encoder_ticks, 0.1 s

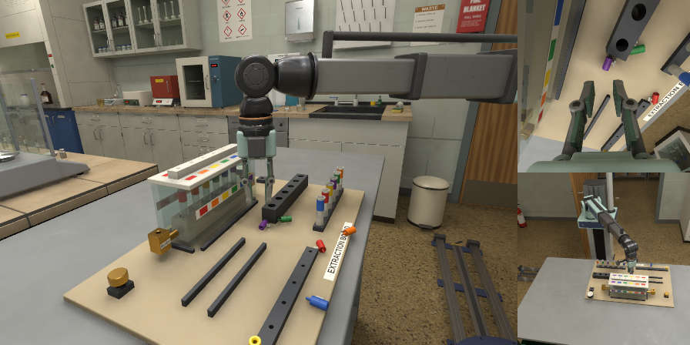R joints -33 92 159 159 0 -92 96, 702 424 966, 0 0 -100, -89 -46 0, 26. Torso joints 677. Base. Camera 457 888 1193, 44 -84 -32, -89 -45 -3
1673,3094,159,159,2049,1000,3137,26,677,0,0,2048

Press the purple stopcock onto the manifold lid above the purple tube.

1672,3069,158,158,2049,1026,3356,26,677,0,0,2048
